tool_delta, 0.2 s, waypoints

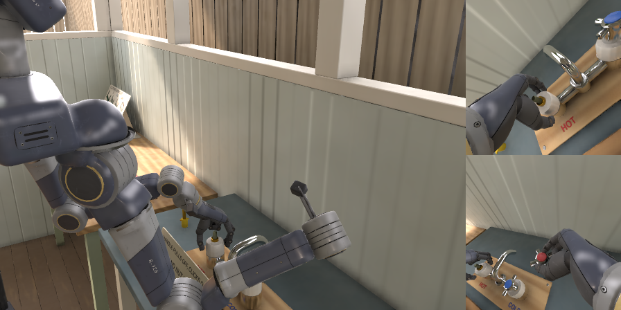R 158 519 824, -42 70 57, 80 0 59, 12, tips 15 28 124, 15 65 125, 6 45 62, -10 43 55, -22 42 51. L -54 658 1033, -1 100 0, -94 -1 -35, 58, tips 15 -10 124, 24 -83 125, 6 -82 125, -10 -42 58, -22 -41 53. Base. Camera 740, 0 35 94, 100 0 0

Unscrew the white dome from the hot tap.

R499501499500500500488t505538482i508463481m500500500r500500500l500500500 L499499501501500596499t500500500i500501500m500500500r500501506l500501506 B500500500
